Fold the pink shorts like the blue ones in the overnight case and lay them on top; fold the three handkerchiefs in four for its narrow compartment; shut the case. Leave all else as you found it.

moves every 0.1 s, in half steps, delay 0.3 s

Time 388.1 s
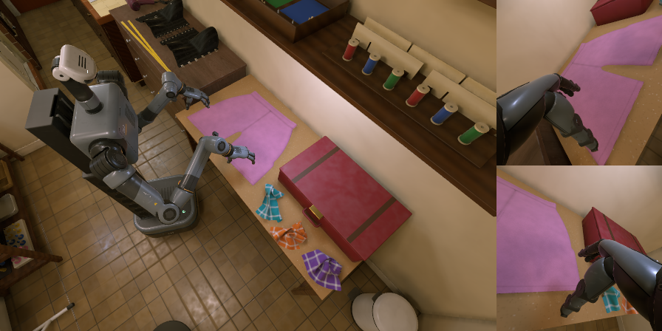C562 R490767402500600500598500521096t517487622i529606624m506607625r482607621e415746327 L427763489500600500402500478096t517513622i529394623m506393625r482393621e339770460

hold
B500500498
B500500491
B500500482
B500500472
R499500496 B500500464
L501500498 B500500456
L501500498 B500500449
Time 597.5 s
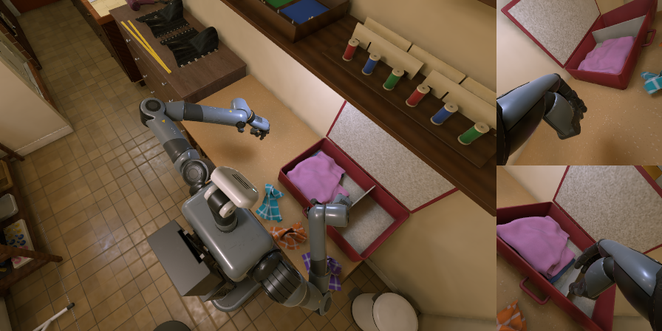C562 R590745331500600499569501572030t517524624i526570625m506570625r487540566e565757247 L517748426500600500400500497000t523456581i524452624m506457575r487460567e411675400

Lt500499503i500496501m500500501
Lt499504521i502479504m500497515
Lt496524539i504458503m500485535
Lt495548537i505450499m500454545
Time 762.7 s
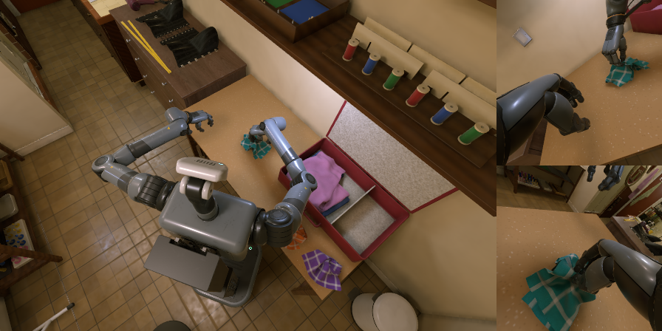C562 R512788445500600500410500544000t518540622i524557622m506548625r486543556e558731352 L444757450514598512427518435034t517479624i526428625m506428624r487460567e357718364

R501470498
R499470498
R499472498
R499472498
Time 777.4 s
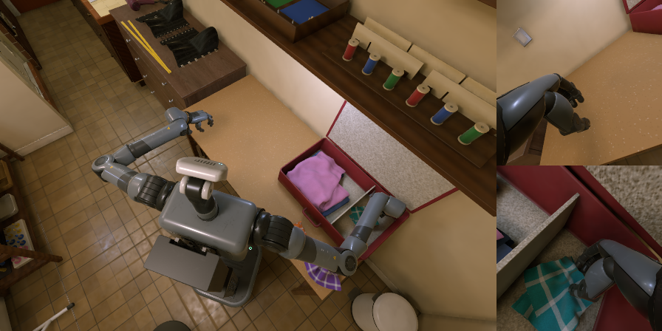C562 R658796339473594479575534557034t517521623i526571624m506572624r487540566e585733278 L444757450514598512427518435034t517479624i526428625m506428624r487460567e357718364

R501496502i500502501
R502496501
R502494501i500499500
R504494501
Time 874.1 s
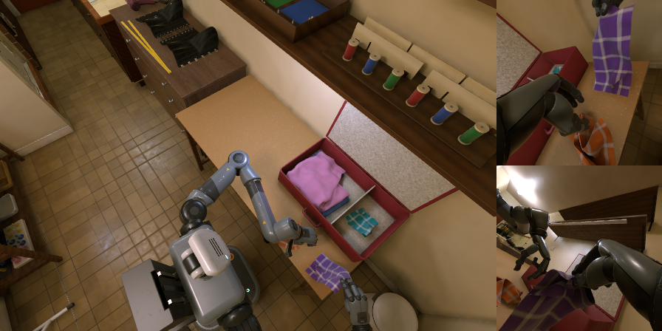C562 R593755261492548587497412548000t516539625i524551625m506551625r486543556e526775172 L562772300500600500400500498034t517479623i526428625m506428625r487460566e489734379

R492456519498518499500
R493456517498518501500
R493456517496520501500
R493460517496520499500
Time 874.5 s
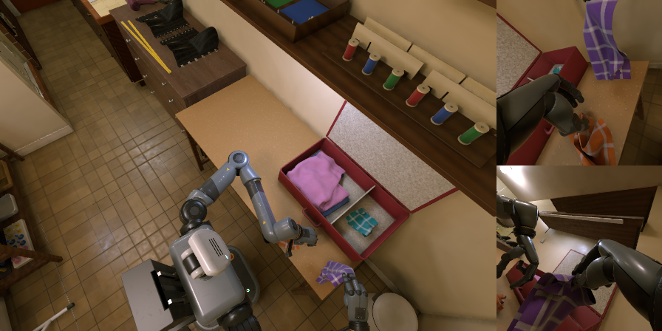C562 R592746265505550586504414550000t516539625i524551625m506551625r486543556e523772168 L562772300500600500400500498034t517479623i526428625m506428625r487460566e489734379

R495474511
hold
R500498500
hold
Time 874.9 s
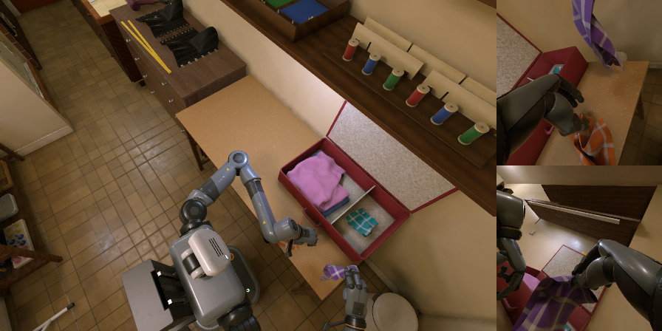C562 R591737268517553583511415552000t516539625i524551625m506551625r486543556e522766164 L562772300500600500400500498034t517479623i526428625m506428625r487460566e489734379

hold
hold
hold
hold
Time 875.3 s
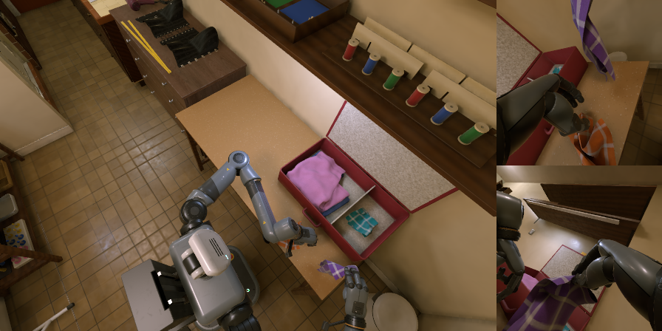C562 R591736268517553583511415552000t516539625i524551625m506551625r486543556e522766164 L562772300500600500400500498034t517479623i526428625m506428625r487460566e489734379

hold
hold
hold
hold
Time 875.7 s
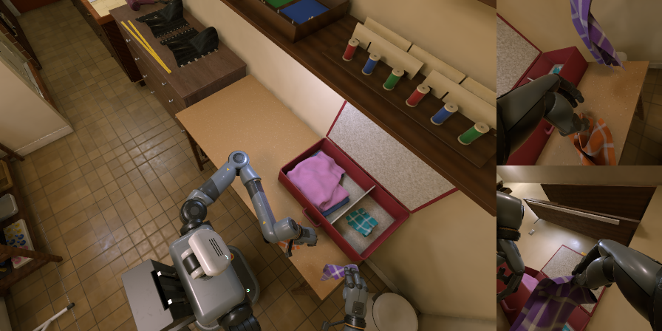C562 R591736268517553583511415552000t516539625i524551625m506551625r486543556e522766164 L562772300500600500400500498034t517479623i526428625m506428625r487460566e489734379

hold
hold
hold
hold
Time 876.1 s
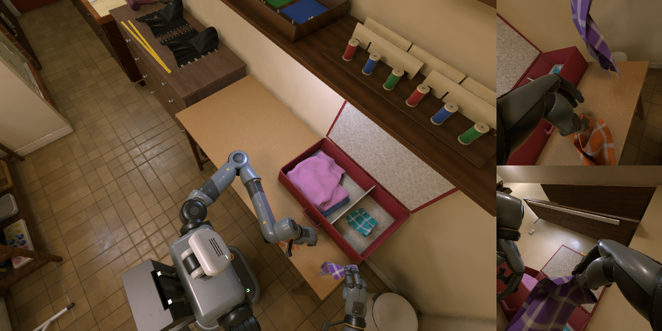C562 R591736268517553583511415552000t516539625i524551625m506551625r486543556e522766164 L562772300500600500400500498034t517479623i526428625m506428625r487460566e489734379

hold
hold
hold
hold
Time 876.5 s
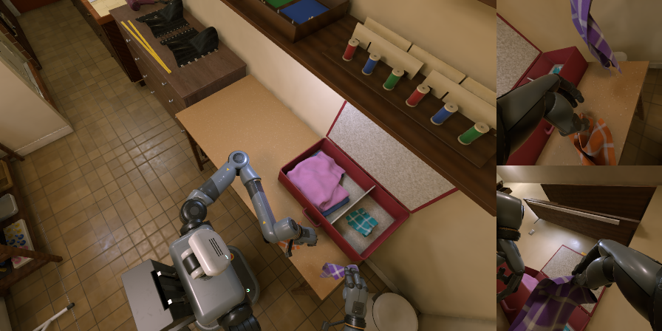C562 R591736268517553583511415552000t516539625i524551625m506551625r486543556e522766164 L562772300500600500400500498034t517479623i526428625m506428625r487460566e489734379

hold
hold
hold
hold
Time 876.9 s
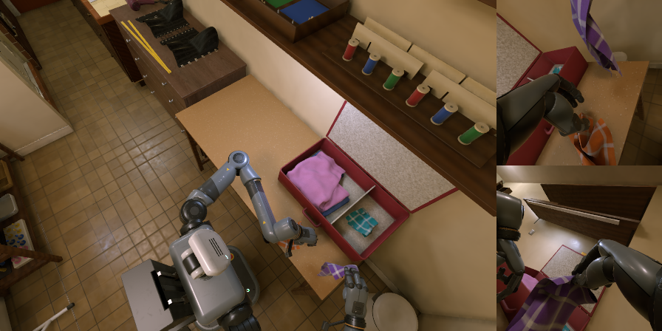C562 R591736268517553583511415552000t516539625i524551625m506551625r486543556e522766164 L562772300500600500400500498034t517479623i526428625m506428625r487460566e489734379

hold
hold
hold
hold
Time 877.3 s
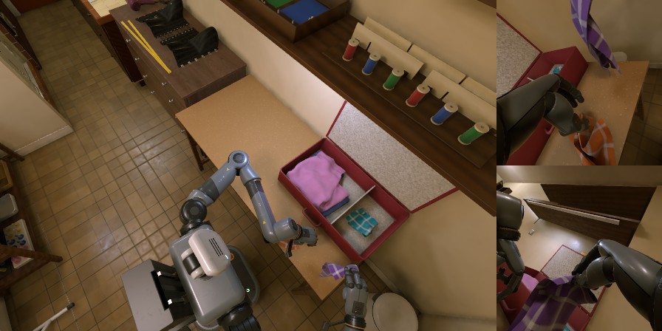C562 R591736268517553583511415552000t516539625i524551625m506551625r486543556e522766164 L562772300500600500400500498034t517479623i526428625m506428625r487460566e489734379

hold
hold
hold
hold
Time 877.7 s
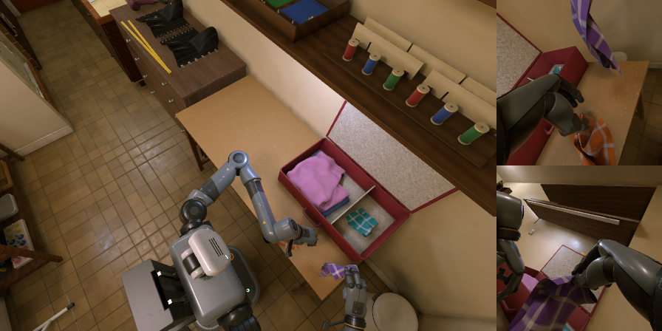C562 R591736268517553583511415552000t516539625i524551625m506551625r486543556e522766164 L562772300500600500400500498034t517479623i526428625m506428625r487460566e489734379

hold
hold
hold
hold
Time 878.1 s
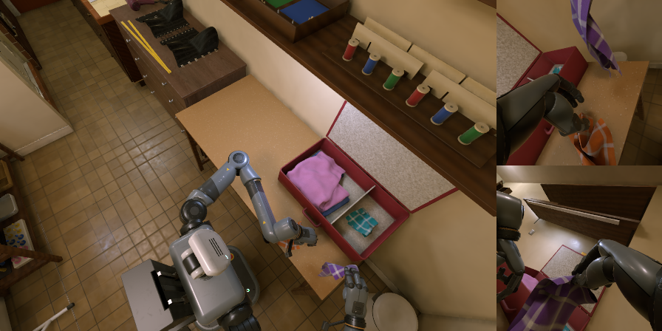C562 R591736268517553583511415552000t516539625i524551625m506551625r486543556e522766164 L562772300500600500400500498034t517479623i526428625m506428625r487460566e489734379

hold
hold
hold
hold
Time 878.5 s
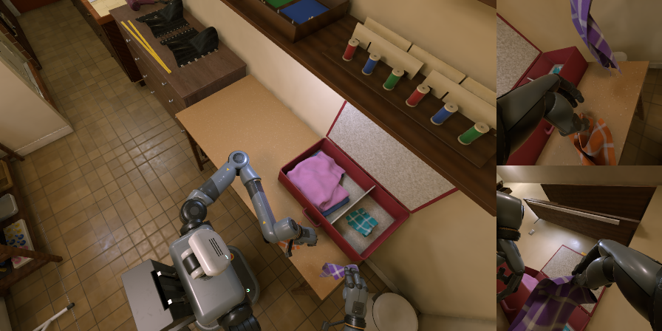C562 R591736268517553583511415552000t516539625i524551625m506551625r486543556e522766164 L562772300500600500400500498034t517479623i526428625m506428625r487460566e489734379

hold
hold
hold
hold
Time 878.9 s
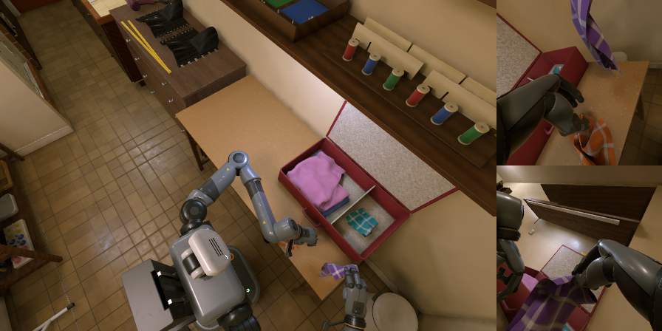C562 R591736268517553583511415552000t516539625i524551625m506551625r486543556e522766164 L562772300500600500400500498034t517479623i526428625m506428625r487460566e489734379

hold
hold
hold
hold
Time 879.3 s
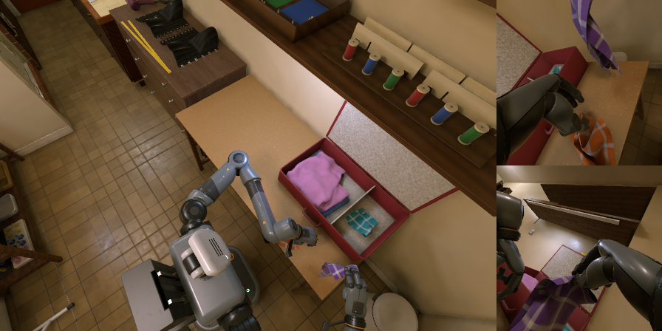C562 R591736268517553583511415552000t516539625i524551625m506551625r486543556e522766164 L562772300500600500400500498034t517479623i526428625m506428625r487460566e489734379

hold
R503484511500508500500 L498490514
R506466521500516500500 L498478529499502498500
R507458527500516500500t503523491i499487495m500490495 L497474532499504496500
R507460527500516500500t503521493i499488496m500491496 L496474534
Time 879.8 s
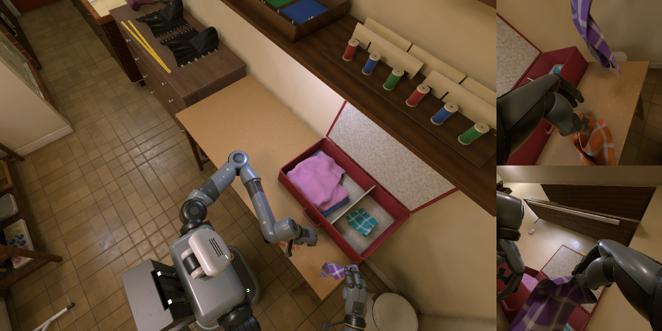C562 R591736269518553583511415552000t516539625i524551625m506551625r486543556e522766164 L562772301500600500400500498034t517479623i526428625m506428625r487460566e489734379

R507462525500518500500 L497474532501502498500
R508462523500518500500t504525491i499486495m500490495 L497474532499502496500
R508460523500516500500t503523491i499487495 L497474532499502496500
R509460528500516500500t503522492i499488495m500491495 L498474535
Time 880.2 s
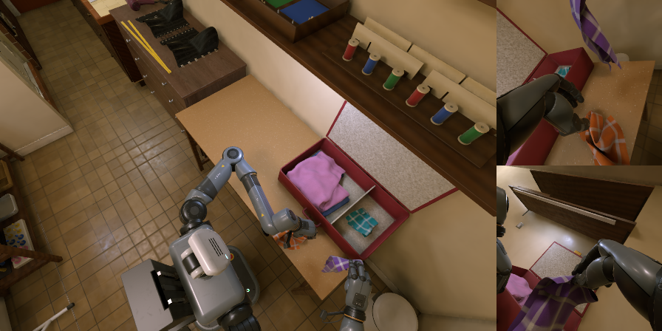C562 R594727274528553580517415550000t516539625i524551625m506550625r486543556e526758162 L562767308503600500400503500034t517479623i526428625m506428625r487460566e484732383

R517468534502518501500t503521492 L504474537501504498500
R529478544502518499500t503523491i499487495 L510476538501504498500
R534482547502518499500t504527489i499486494m500489494 L514476539499502498500
R533482545502518499500t505530487i499484493m500487493 L514476539499502498500
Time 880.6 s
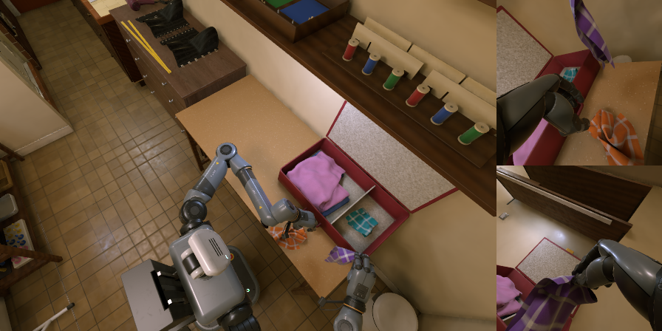C562 R596719280538553576524415548000t516539625i524551625m506550625r486543556e531744160 L561761315505600500400505502034t517479623i526428625m506428625r487460566e477729387

R525486534502514499500t505533485i499482492m500486492e526432524 L508480531
R516490523501510498500t506536483i498480491m500484491 L505486520501502498500
R513492518501508498500t505534484m500485491 L504488516
R514492517502508499500t504527489i499484494m500488494r500501499 L506490516
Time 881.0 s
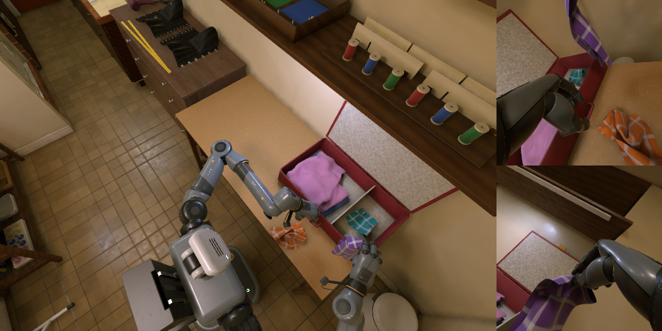C562 R603715290548552571529414543000t516540625i524552625m506550625r486543556e539727164 L564756324507600499400507504034t517479623i526428625m506428625r487460566e472727389

R516492517502508501500t503521492i499488495m500491495 L506490516500502500500
R519488522500510500500 L506488521501502498500
R519486528501510498500r500500501 L507484525499502498500
R522490531501512498500t504524490i499485494m500490494 L509484528499502498500
